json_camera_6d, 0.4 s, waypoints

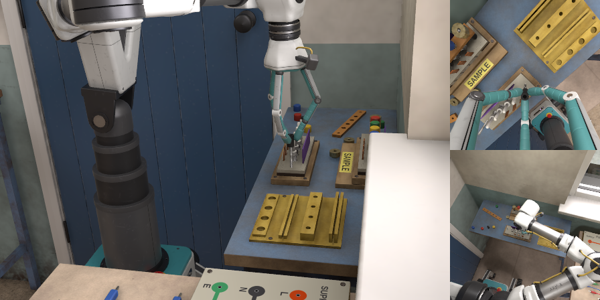R 132 -29 1192, 10 91 41, -100 9 3, 10, tips 0 -11 200, 10 6 199, -10 6 200. Base. Camera 569, -7 -91 -41
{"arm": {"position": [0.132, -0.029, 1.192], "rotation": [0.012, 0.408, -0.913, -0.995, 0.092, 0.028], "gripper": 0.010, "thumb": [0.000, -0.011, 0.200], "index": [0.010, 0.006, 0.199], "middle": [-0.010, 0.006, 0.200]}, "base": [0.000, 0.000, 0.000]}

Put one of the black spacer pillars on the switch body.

{"arm": {"position": [0.133, -0.023, 1.194], "rotation": [0.012, 0.408, -0.913, -0.995, 0.093, 0.029], "gripper": 0.000, "thumb": [0.000, -0.006, 0.198], "index": [0.006, 0.003, 0.198], "middle": [-0.004, 0.000, 0.197]}, "base": [0.000, 0.000, 0.000]}
